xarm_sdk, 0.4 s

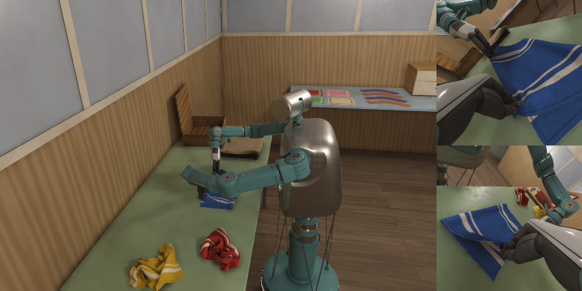R 530 -133 86, 4 0 -100, -16 99 -1, 0, tips 12 44 124, 21 45 124, 2 50 127. L 580 53 23, 0 0 -100, 8 100 1, 0, tips 14 -41 125, 22 -52 126, 5 -52 126. Base. Camera 137 1499 1040, 20 -88 -43, -98 -21 -3
right.set_servo_cartesian([529.5, -132.6, 85.8, -179.6, 2.1, -170.9])
right.set_gripper_position(0)
right.move_thumb(12.5, 43.8, 124.0)
right.move_index(21.1, 44.9, 123.7)
right.move_middle(2.4, 50.4, 126.8)
left.set_servo_cartesian([580.2, 53.1, 23.0, 179.7, 0.1, 175.5])
left.set_gripper_position(0)
left.move_thumb(14.2, -40.9, 124.6)
left.move_index(22.3, -51.8, 126.1)
left.move_middle(5.4, -51.6, 125.7)
base.move(0.0, 0.0, 0.0)

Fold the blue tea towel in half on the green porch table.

right.set_servo_cartesian([529.5, -132.6, 86.0, -179.6, 2.2, -170.9])
right.move_thumb(20.5, 79.8, 103.0)
right.move_index(17.8, 23.1, 110.2)
right.move_middle(5.8, 34.3, 117.3)
left.set_servo_cartesian([576.0, 53.1, 41.6, 179.7, 0.1, 175.5])
left.move_thumb(20.3, -79.3, 102.5)
left.move_index(18.3, -23.8, 110.4)
left.move_middle(4.9, -37.2, 117.3)
